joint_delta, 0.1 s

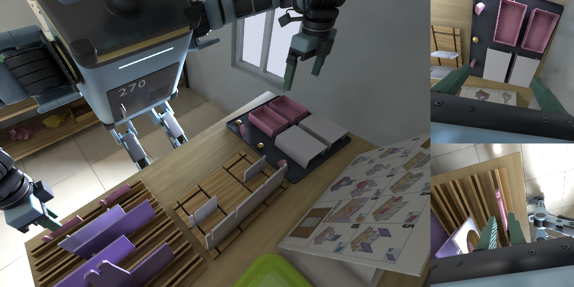R joints 147 97 -117 138 -94 90 132, 321 -402 840, 0 0 -100, -100 0 0, 22. L joints 143 55 -93 104 -75 100 -136, 495 292 999, 0 0 -100, 10 99 0, 110. Torso joints 336. Base. Camera 746 -237 1322, -53 43 -73, 66 75 -4

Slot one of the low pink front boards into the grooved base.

R495502497499492497498500 B500500500
